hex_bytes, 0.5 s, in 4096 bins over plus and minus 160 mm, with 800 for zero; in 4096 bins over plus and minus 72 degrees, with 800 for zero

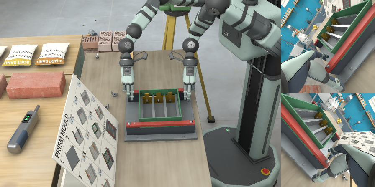R -92 1001 1261, -2 100 -1, 2 -1 -100, 68, tips 15 -7 104, 17 87 105, 4 62 102, -8 34 55. L 154 1011 1261, 0 100 1, 8 -1 100, 81, tips 13 11 103, 20 -88 105, 5 -90 105, -8 -33 55. Base. Camera 1065, -3 63 78, 100 5 0

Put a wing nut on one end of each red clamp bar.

7F880A7968008008000A47F183F80C80A7BF7FE8037C67F68008008008038047928008008000988007C48077FB85A8187FF84F7FC800800800800800800
